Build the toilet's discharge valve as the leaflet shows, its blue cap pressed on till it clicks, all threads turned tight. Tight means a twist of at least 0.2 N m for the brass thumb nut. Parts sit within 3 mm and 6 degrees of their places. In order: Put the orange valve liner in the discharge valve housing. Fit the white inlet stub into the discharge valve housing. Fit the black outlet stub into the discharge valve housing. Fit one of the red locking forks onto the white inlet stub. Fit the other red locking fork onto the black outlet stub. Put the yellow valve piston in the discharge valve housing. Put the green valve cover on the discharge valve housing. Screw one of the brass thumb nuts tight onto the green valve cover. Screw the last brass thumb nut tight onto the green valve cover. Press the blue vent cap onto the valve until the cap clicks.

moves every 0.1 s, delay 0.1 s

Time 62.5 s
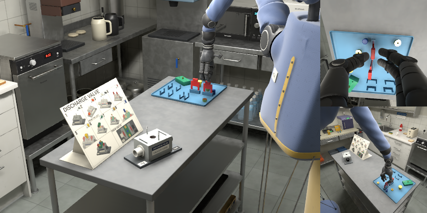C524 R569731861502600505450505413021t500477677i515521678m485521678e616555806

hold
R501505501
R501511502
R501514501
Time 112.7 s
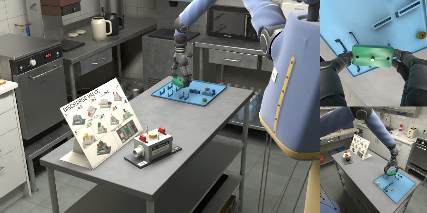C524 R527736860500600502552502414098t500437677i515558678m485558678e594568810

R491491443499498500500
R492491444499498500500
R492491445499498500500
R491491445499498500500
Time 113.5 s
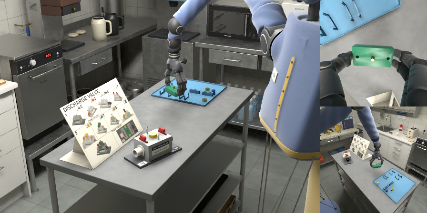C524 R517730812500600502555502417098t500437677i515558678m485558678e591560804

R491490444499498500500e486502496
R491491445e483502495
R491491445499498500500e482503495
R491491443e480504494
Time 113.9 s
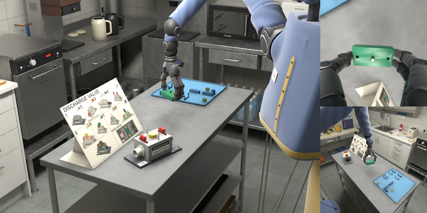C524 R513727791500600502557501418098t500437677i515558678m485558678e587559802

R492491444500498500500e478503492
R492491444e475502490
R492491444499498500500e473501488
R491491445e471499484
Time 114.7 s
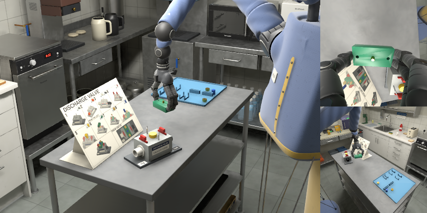C524 R502721740500600502562501421098t500437677i515558678m485558678e558555786

R491491445
R491491444499498500500e471506480
R492491445e473518490
R492491445499498501500e472521491
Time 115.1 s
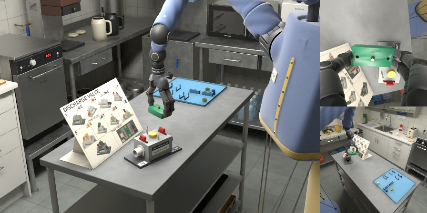C524 R497718716500600502564501423098t500437677i515558678m485558678e544556775

R491492446e471520488
R491492447499498500500e470515480
R493494452e473518483
R496503469e480521493
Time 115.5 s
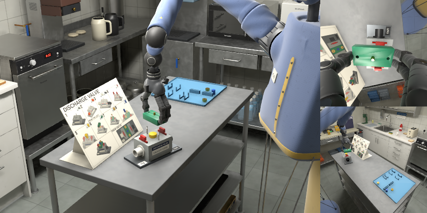C524 R492715693500600501566501425098t500437677i515558678m485558678e531562766

R500513490e488519500
R501511500e495511504
Re499506504
hold
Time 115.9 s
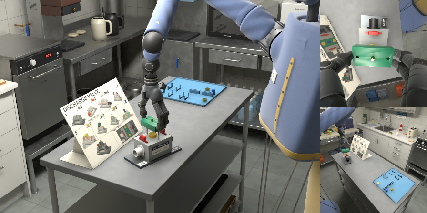C524 R491720688500600501565501424098t500437677i515558678m485558678e527566766

hold
R502503498500499501500
R502509499501499502500
R502513500
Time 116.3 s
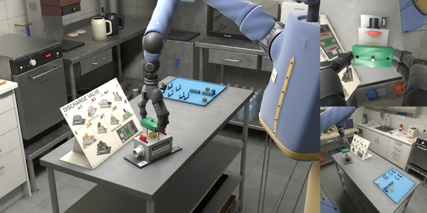C524 R491721688499600501566501425098t500437677i515558678m485558678e526567765

R501514500
R501516500
R502516499
R502516500
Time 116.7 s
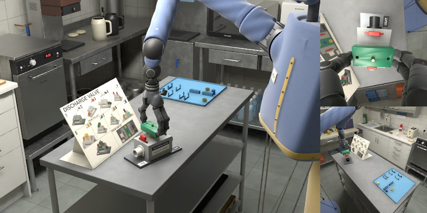C524 R491727688498600502566503425098t500438677i515558678m485558678e523570763

R501513500
R501505499
hold
hold
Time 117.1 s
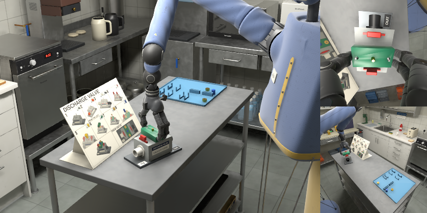C524 R491732688498600501566502425098t500437677i515558678m485558678e521573763

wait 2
Rt500517500i500487500m500487500
Rt500506500i500496500m500496500
Rt500499500i500501500m500501500
R502498499t500498500i500502500m500502500
Rt500497500i500503500m500503500
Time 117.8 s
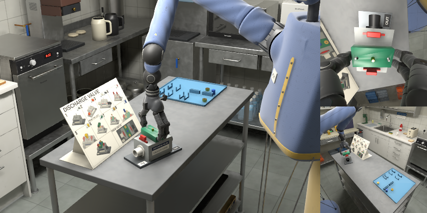C524 R491732688498600501566502425102t500435677i515559678m485559678e521573763

R501498499t500497500i500504500m500504500
Rt500496500i500506500m500506500
Rt500499500
hold
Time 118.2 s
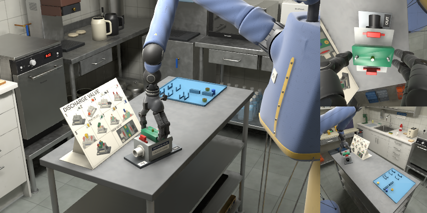C524 R491732688498600501566502425111t500432677i515565678m485565678e521573763

hold
Rt500501500
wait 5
R502499500
R502500500
hold
hold
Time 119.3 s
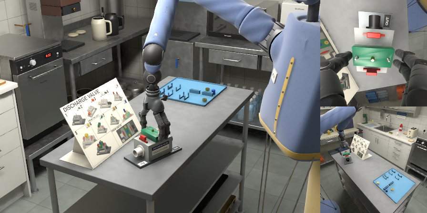C524 R491732688498600501566502425110t500433677i515565678m485566678e521573763

hold
R502488502t500509500i500491500m500491500
R505478507500499500500t500512500i500487500m500487500
R511477521500492500500t500511500i500487500m500487500e526494530
R518483535500484500500t500507500i500487500m500487500
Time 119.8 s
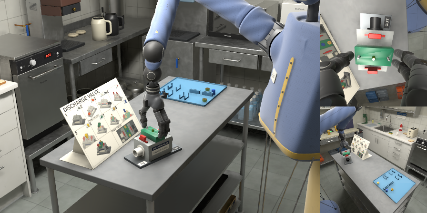C524 R492727691498600501568502426093t500441677i515557678m485557678e528570769

R521488545500481500500t500504500i500488500m500488500
R522490546500480499500t500504500i500488500m500488500
R522491547500480499500t500506500i500488500m500488500
R522491547501480500500t500511500i500488500m500488500
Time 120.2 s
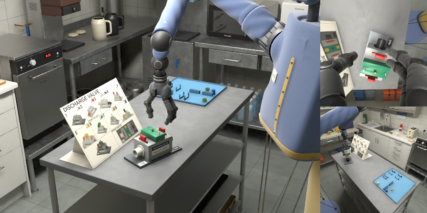C524 R502722710498600500586501449073t500447677i515543678m485543678e548571789

R521492545501481500500t500512500i500488500m500488500
R521493543501483500500t500512500i500488500m500488500
R518495538501485500500t500512500i500495500m500490500
R515497532502487499500t500512500i500495500m500496500
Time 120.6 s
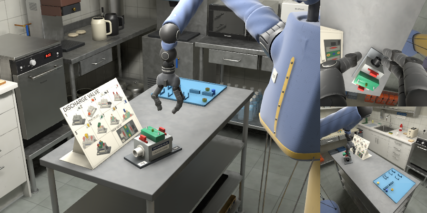C524 R510720727498600499596501471049t500459677i515531678m485531678e566577803

R513497529502488499500t500512500i500496500m500497500
R512497526502489500500t500503499i500495499m500497499e534529525
R511497522501491500500t500502500i500499500m500499500e532537525
R510498520501492500500t500504499i500498500m500498500e527533519
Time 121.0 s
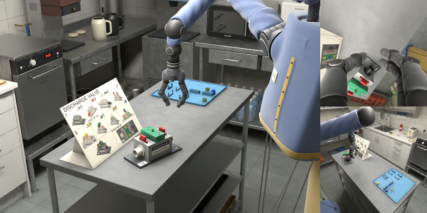C524 R517719741499600499600501491031t500471676i515524678m485524677e586592817

R509498519502493500500t500513497i500493498m500493498e521517511
R509499518502493500500t500501500i500501500m500501500e518497504
R509498519501492500500t500505499i500495499m500496499e519480499
R512498523501490500500t500495502i500504502m500504502e521464494
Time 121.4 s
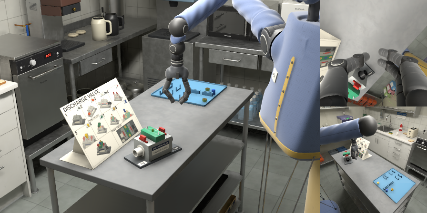C524 R521719750499600500600501503022t500478675i515522677m485522677e595592819

R515498529501488500500i500502501e522451488
R516498534500487500500m500503501e525455488
R518499540500484500500e530465491
R521499545500481500500i500501500
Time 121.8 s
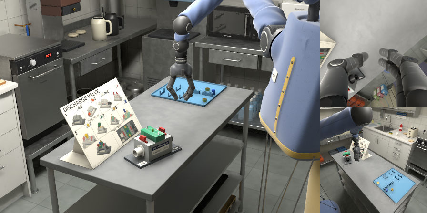C524 R527719763500600500598500521027t500474677i515524678m485524678e605573814

R523499548500480500500
R523499548501480500500
R523499548501481500500
R522499548501480500500
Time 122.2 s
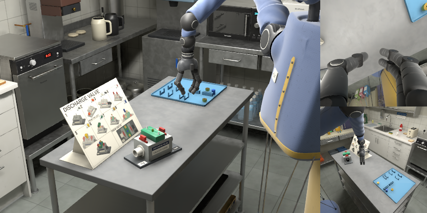C524 R536719782500600500589500546028t500474677i515524678m485524678e615564811

R522500548501480500500
R522501548501480500500
R522504548501479500500
R522509547501477500500
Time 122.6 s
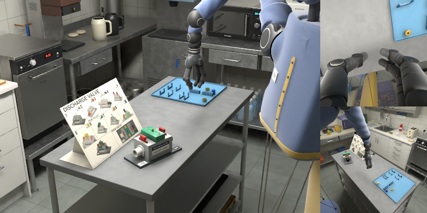C524 R547720805501600501569499572028t500474677i515525678m485524678e625555806

R521516545501478501500
R520522542501479501500
R518530538501480500500
R515536532501481500500
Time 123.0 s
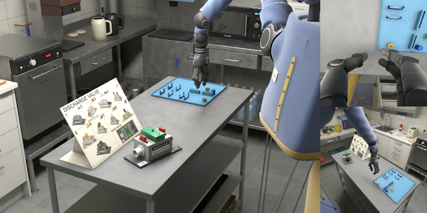C524 R556728825500600501542499591028t500474677i515525678m485524678e624557807

R513540528501481501500
R511537523501483501500
R508530513
R504521504501497500500
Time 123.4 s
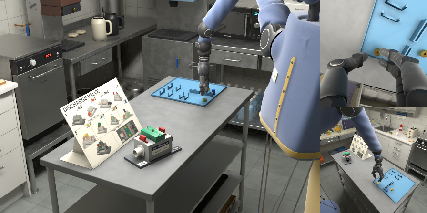C524 R562745836500600501518499598028t500474677i515525678m485524678e618567812

R501510500
R501502499501500501500
hold
hold
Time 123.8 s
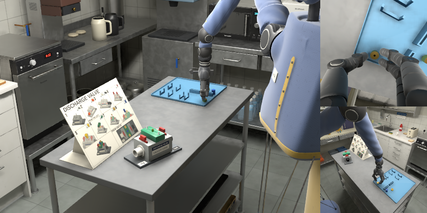C524 R562750837500600502517498599028t500474677i515525678m485524678e618569814

hold
R500498499
hold
R500498499
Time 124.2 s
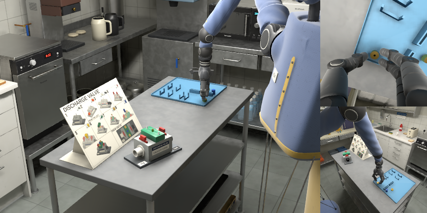C524 R562749837499600502517498599028t500474677i515525678m485524678e618569813

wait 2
R502500499
R503505499500500499500
R505510499
R504511500500501499500
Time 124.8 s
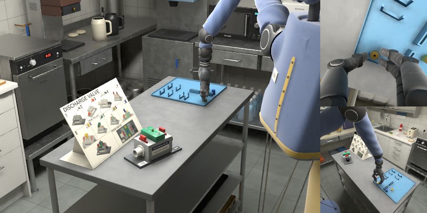C524 R562751837500600502517498599028t500474677i515525678m485524678e616571814

R503510500
R502506499
hold
hold
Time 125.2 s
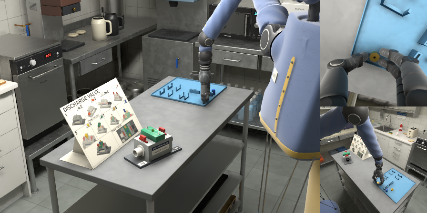C524 R563755837501600502518498598028t500474677i515525678m485524678e615573815

hold
Rt500504500i500496500m500496500
Rt500505500i500495500m500495500
Rt500505500i500495500m500495500
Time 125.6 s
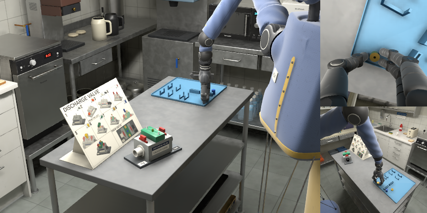C524 R563755837501600502518498598023t500477677i515522678m485522678e615573815

Rt500505500i500495500m500495500
Rt500502499i500498499m500499499
Rt500507497i500495498m500495498
Rt500512495i500491497m500491497
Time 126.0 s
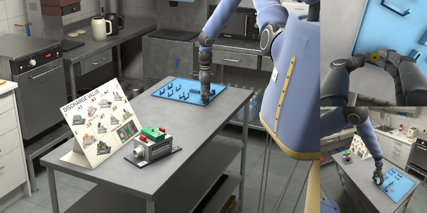C524 R563755837501600502518498598017t500479676i515519678m485519678e615573815

Rt500514494i500490496m500490496
R500497498t500513495m500489496
R498489493500499500500i500490496
R494482486500498500500i500491497
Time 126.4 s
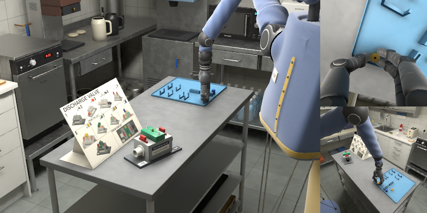C524 R562754836501600502517498599014t500482675i515518677m485518677e616572815

R487481474501497500500
R481485461500495500500
R477487454500495500500e495505502
R476487453500495500500
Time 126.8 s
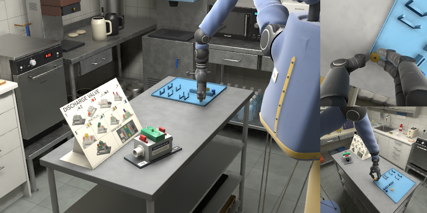C524 R554747822501600502511498599014t500482675i515518677m485518677e615569814

R476487452500494500500
R477487452499493500500
R477488452499493500500
R478488452499494500500
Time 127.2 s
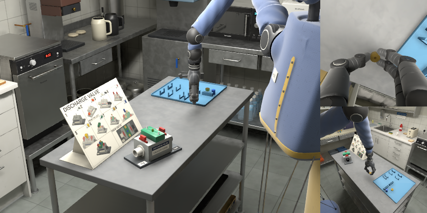C524 R543743802501600502501498600014t500482675i515518677m485518677e611572814

R477487452500494500500
R477487452500494500500
R478488453500494500500
R477488452499494500500
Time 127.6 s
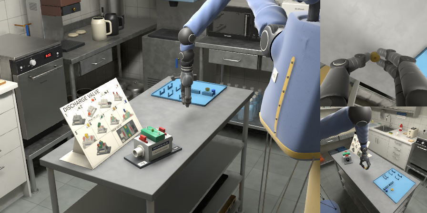C524 R532738782500600503492497600014t500482675i515518677m485518677e604580817

R477487452499494500500
R478488454500495500500
R484491465500496500500
R490494478
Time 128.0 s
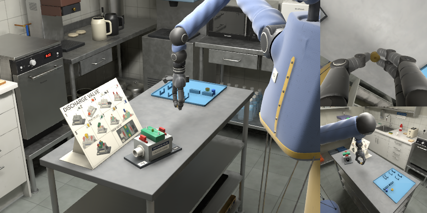C524 R522734764501600502485498599014t500482675i515518677m485518677e596595820

R494494485500498501500e494520503
R494495485500498501500e495525504
R494495484500498500500e494531505
R494495485e490518501
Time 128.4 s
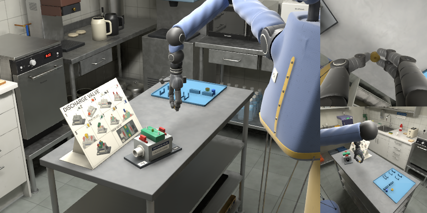C524 R519732757500600502482498598014t500482675i515518677m485518677e593605822

R493495485500498500500e484494494
R492495483e479475488
R492494481500498500500e477468485
R492493480499498500500e478476485
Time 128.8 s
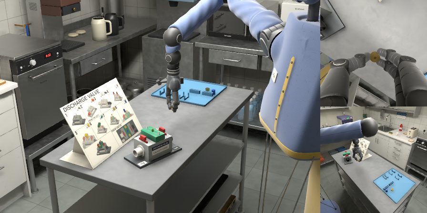C524 R515731751500600503479498598014t500482675i515518677m485518677e582595817

R492493481499497500500
R490493479499497501500
R486491471500497501500
R482489462500496500500
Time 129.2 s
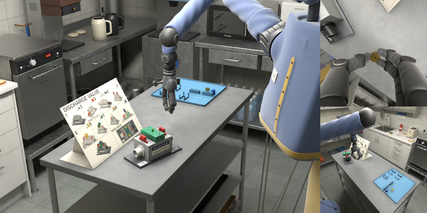C524 R509728741500600502475498597014t500482675i515518677m485518677e569585808

R479488455499494500500
R477488453499494500500
R478487453499494500500
R478486453499494501500e465485464
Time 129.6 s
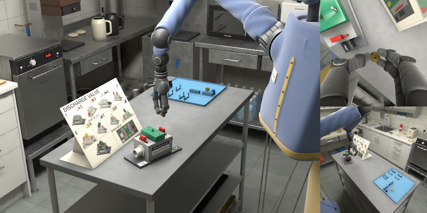C524 R499724721500600502467498594014t500482675i515518677m485518677e549573791

R478486453499494501500e467489464
R477487453499493501500e468495467
R478488455499494500500e471498469
R480491459499496500500e475498470
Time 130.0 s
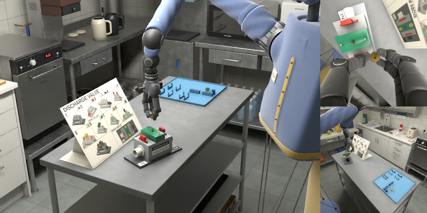C524 R488719702500600502458498591014t500482675i515518677m485518677e534568775

R489501473e481503480
R497511490500499501500e488510494
R502511500e495511502
R502504501e499506503
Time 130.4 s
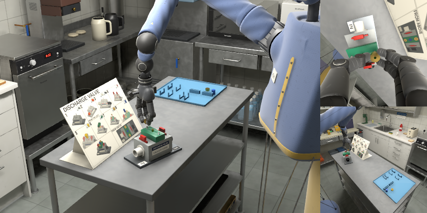C524 R484722695500600502456498590014t500482675i515518677m485518677e528570769

hold
hold
hold
hold
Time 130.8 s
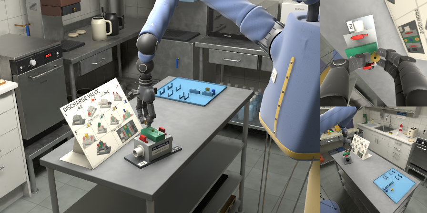C524 R484722695499600502456498590014t500482675i515518677m485518677e528570769

R501501499501500501500
R501503499503500501500
R501504498
R501504498
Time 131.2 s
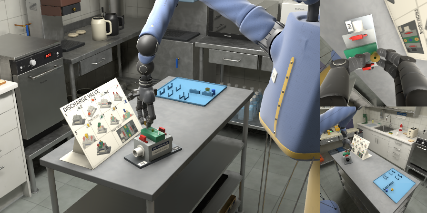C524 R484724695499600504456495590014t500482675i515518677m485518677e526569766

R501504499
R501504500500502501500
R500503500500515500500
R500502499500530500500
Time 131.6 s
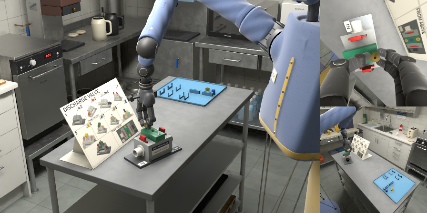C524 R484726695499600504464495593013t500482675i515517677m485518677e525571766

R499501499500537500500e497512505
R499499499500538500500
R499499500500538500500
R499499500501538500500t500511496m500488496e499513507
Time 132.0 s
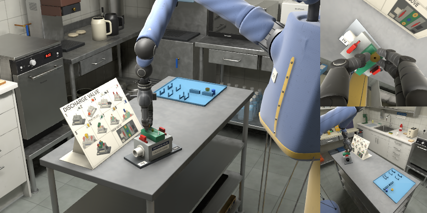C524 R484727695501600504519496598013t500482676i515517677m485518677e524574768

R499498500501537500500
R499498501500537500500
R499498501500538500500
R499498501500535500500
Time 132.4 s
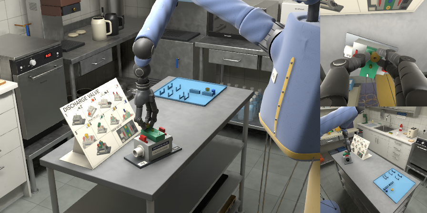C524 R483727696504600503568495573013t500481676i515517677m485518677e525578771

R500498500500522500500
hold
hold
hold
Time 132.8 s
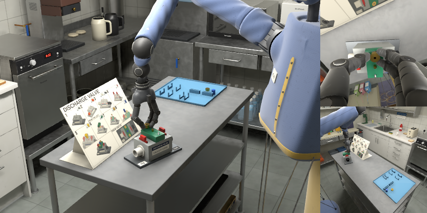C524 R483727696504600502581496558015t500481676i515517677m485518678e525579772

Rt500506498i500496499m500494498
Rt500499500i500499500m500499500
Rt500498500i500501500m500501500
R500499500t500497500i500503500m500503500
Re500504503
hold
R505498501500500502500
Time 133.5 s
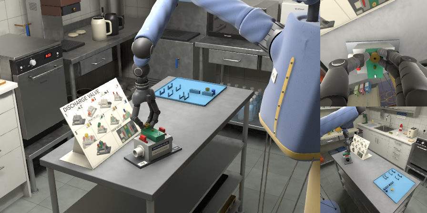C524 R483727696504600502581496559020t500478676i515520677m485522678e525579772

R511497504499500504500
R512497509499500504500
R507498515499500502500t500504499
R504499518t500509498e513509519
